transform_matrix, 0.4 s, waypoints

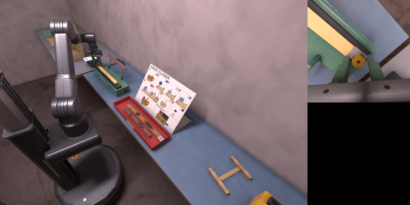R 368 557 118, 0 -1 -100, -82 57 0, 34. Base. Camera 142 -732 787, 41 61 -68, 85 -52 4
matrix: -0.567 -0.824 0.000 0.368 -0.824 0.567 -0.006 0.557 0.005 -0.004 -1.000 0.118; gripper: 0.034
base: 0.000 0.000 0.000

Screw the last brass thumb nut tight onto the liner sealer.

matrix: -0.568 -0.823 0.000 0.368 -0.823 0.568 -0.006 0.557 0.005 -0.003 -1.000 0.119; gripper: 0.000
